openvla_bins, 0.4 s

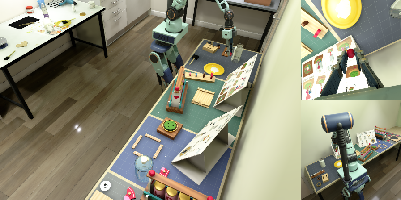R 613 -371 1706, 22 83 52, 69 -51 52, 23. Base. Camera 1141, 1 -72 -70

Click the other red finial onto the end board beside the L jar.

60 148 100 128 137 136 0 128 128 128
